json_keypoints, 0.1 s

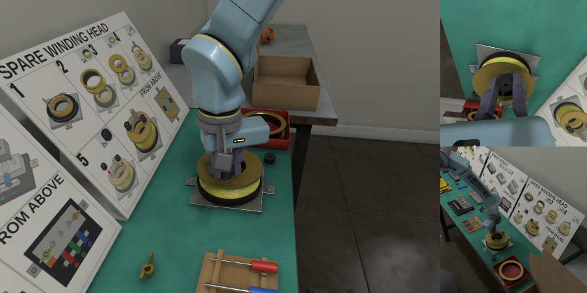R 434 -266 856, 0 1 -100, 91 41 0, 24. Camera 370 122 1171, 13 -82 -56, -99 -16 -1
{"arm": {"points": [434.4, -266.6, 976.0, 414.2, -274.7, 856.0, 454.1, -256.6, 856.0]}}

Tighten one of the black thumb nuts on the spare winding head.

{"arm": {"points": [436.6, -273.7, 975.0, 425.4, -272.0, 855.1, 445.5, -273.3, 854.9]}}
